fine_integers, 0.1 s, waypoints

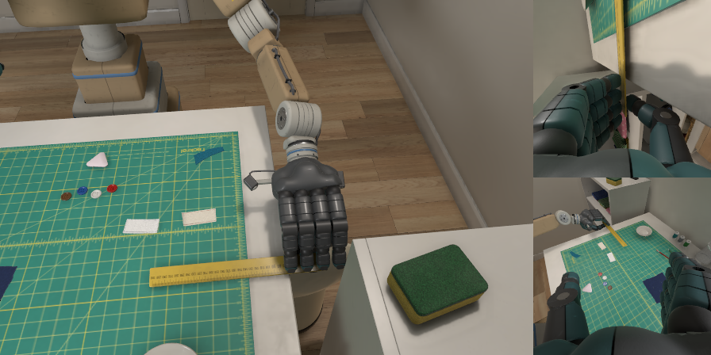R 604 -74 1032, 42 71 -57, 86 -52 -1, 156, tips 0 -96 181, 43 93 184, 14 93 184, -14 93 184, -43 93 184. L 781 495 772, 91 -1 -41, -41 1 -91, 3, tips 0 17 181, 43 -11 184, 14 -11 184, -14 -11 184, -43 -11 184. Camera 1143 380 1423, -65 6 -76, 10 100 -1
60394,-7365,103162,-21246,-11922,-11029,15640,0,-9586,18061,4273,9292,18365,1424,9292,18365,-1425,9292,18365,-4273,9292,18365,78126,49499,77162,-15004,15305,-9788,286,0,1721,18053,4273,-1146,18390,1424,-1145,18390,-1424,-1144,18390,-4273,-1144,18390

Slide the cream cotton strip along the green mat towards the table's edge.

60429,-7294,103144,-21249,-11921,-11027,15640,0,-9581,18064,4273,9284,18368,1425,9284,18368,-1424,9284,18368,-4273,9284,18368,78112,49507,77090,-14991,15331,-9761,0,0,-597,17016,4273,-235,17975,1424,-235,17975,-1424,-234,17975,-4273,-234,17975
